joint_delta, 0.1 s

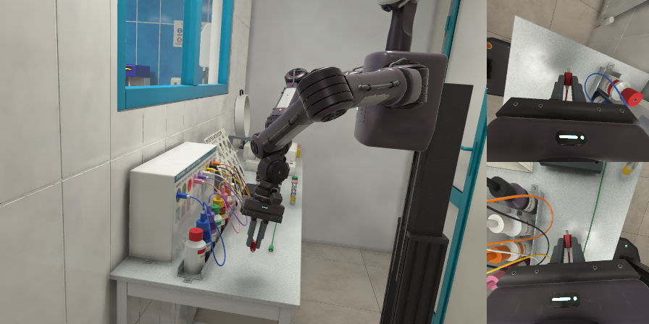R joints 90 30 -124 108 -74 -25 66, 414 -209 128, 18 -32 -93, -96 -27 -9, 14. L joints 84 50 -119 109 -64 -28 74, 411 266 110, 14 20 -97, 95 24 19, 14. Torso joints 864. Base. Camera 330 1217 555, 13 -97 -22, -99 -15 8

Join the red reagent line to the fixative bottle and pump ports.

R533499522544500491469486 L530580504557551495506486 T501
